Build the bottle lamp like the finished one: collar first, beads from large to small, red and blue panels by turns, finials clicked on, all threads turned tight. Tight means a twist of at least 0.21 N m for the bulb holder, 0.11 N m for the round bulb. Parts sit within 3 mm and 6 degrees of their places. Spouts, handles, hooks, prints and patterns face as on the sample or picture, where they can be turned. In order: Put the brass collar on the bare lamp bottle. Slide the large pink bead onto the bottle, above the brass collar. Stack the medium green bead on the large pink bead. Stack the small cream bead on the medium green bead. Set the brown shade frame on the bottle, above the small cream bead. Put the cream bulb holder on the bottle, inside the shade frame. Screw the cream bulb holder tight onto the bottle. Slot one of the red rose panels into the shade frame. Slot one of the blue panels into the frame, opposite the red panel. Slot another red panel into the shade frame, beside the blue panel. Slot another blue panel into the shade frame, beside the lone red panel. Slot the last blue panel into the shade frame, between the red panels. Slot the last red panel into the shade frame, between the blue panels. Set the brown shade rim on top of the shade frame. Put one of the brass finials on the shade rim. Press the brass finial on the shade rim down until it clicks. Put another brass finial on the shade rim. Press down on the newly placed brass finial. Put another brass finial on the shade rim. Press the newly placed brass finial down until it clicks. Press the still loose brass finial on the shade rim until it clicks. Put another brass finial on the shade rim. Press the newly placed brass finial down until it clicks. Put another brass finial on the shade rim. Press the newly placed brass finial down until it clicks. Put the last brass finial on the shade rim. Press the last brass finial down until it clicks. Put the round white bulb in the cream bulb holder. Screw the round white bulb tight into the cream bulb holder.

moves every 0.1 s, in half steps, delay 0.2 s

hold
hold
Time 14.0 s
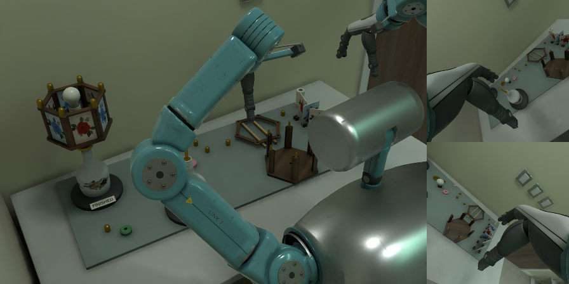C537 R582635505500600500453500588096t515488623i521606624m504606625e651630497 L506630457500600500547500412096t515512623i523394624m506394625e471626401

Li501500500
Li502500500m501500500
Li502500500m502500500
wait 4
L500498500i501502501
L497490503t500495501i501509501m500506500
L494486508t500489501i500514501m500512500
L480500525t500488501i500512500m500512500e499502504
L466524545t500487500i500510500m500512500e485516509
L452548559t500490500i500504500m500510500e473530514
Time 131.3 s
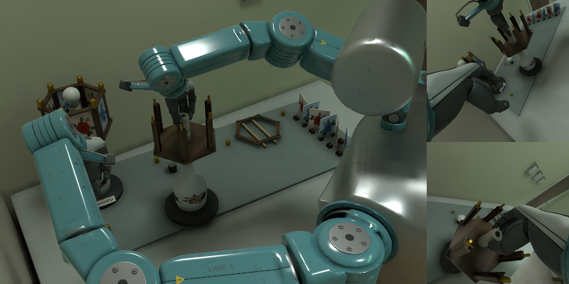C537 R475654480501600502522498598027t514526624i524569625m506568625e537605485 L436653424500600500498500400034t515478624i524429625m507429625e466629341

R503500500498390499500
R503502500498392499500
R503502500498392499500
R503502503500390500500e563528577
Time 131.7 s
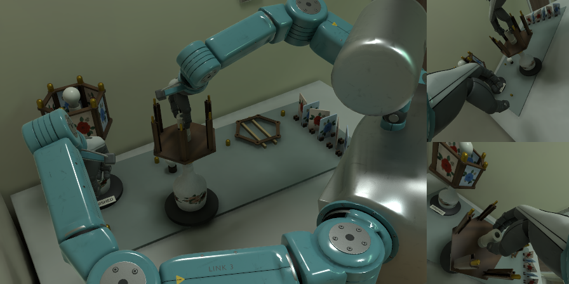C537 R475654480499600501447499585034t515523624i524572625m506572625e550603504 L436653424500600500498500400034t515478624i524429625m507429625e466629341

R502500504500390500500
R500500503498392499500
R499502502498396499500e531544538
R497502503498400499500
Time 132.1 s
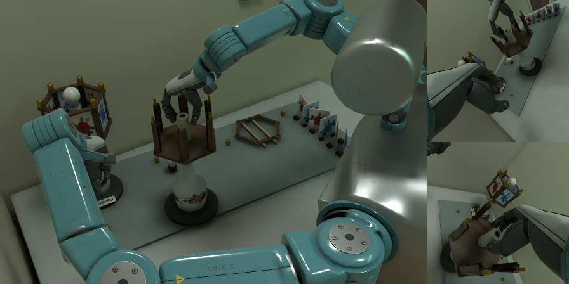C537 R476654480499600501402499521034t515523624i524572625m506572625e561611518 L436653424500600500498500400034t515478624i524429625m507429625e466629341

R497500503498402499500
R497500503500402500500e474536491
R499502502500398500500
R497500500500396500500
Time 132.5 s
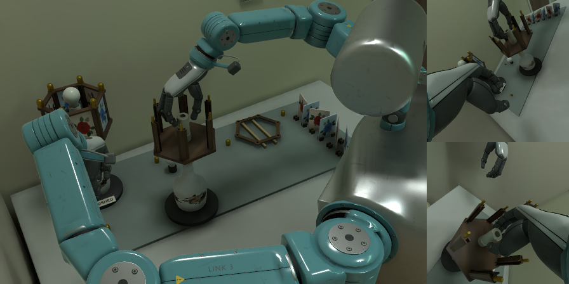C537 R476654481500600499413499451034t515523624i524572625m506572625e560619520 L436653424500600500498500400034t515478624i524429625m507429625e466629341

R496502499500394500500
R497502497499402502500
R498502499500418500500
R500500500503444500500
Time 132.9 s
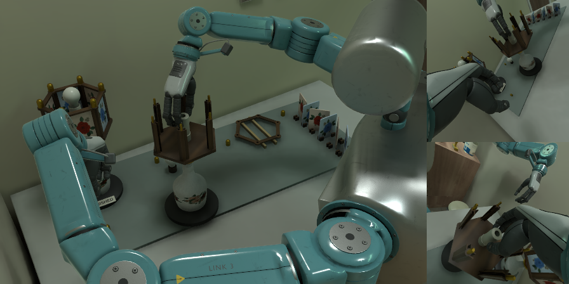C537 R475654481500600498469498405034t515523624i524572625m506572625e545624507 L436653424500600500498500400034t515478624i524429625m507429625e466629341

R501498498503472500500
hold
R500500503
hold
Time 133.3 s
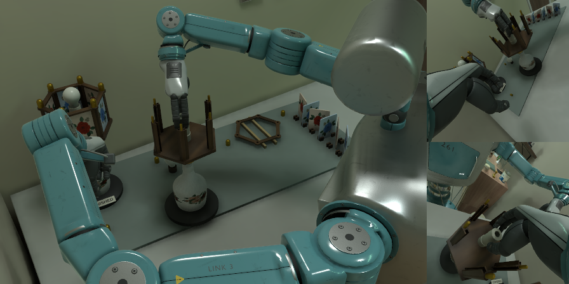C537 R475654480500600498502498400034t515523624i524572625m506572625e538622497 L436653423500600500498500400034t515478624i524429625m507429625e466629341

hold
Rt500501500i500499500m500498500
R500500500500502500500t500504500i500496500m500495500
R500500500500504500500m500495500
